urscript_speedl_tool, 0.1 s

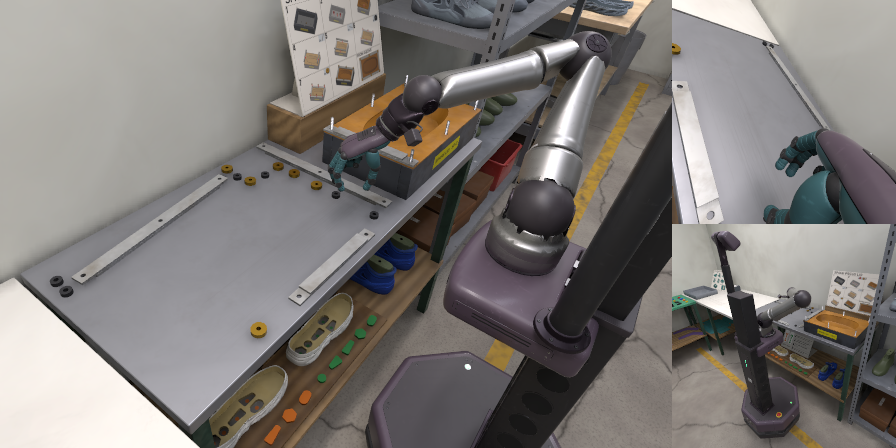R 77 573 825, -2 100 -1, -100 -2 -3, 40, tips 15 19 124, 24 74 125, 6 75 125, -10 40 66, -22 39 59. Base. Camera 1509, 4 64 77, 100 -7 0

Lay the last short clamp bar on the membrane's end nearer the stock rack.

speedl(in_tool([0.144, 0.020, 0.034, 0.00, 0.01, 0.68]), a=5)
rq_move(148)
set_thumb([0.000, 0.000, 0.000])
set_index([0.000, 0.000, 0.000])
set_middle([0.000, 0.000, 0.000])
set_ring([0.000, 0.000, 0.000])
set_little([0.000, 0.000, 0.000])
set_base([0.000, 0.000, 0.00])
